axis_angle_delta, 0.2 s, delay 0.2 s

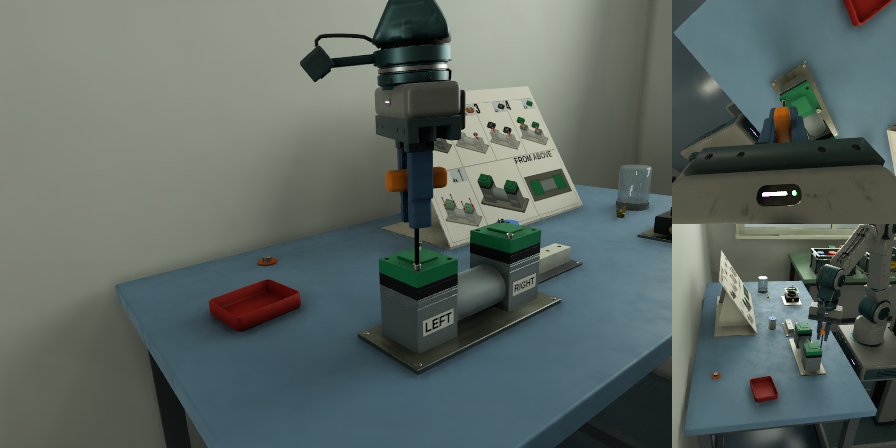R 381 258 159, 0 0 -100, 91 -41 0, 15. Base. Camera 44 563 275, 82 -51 -26, -55 -83 -6

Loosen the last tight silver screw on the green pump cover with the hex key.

position: 0.0 0.0 -0.2; rotation: -0.01 0.00 1.00 49.9; gripper: 0.0
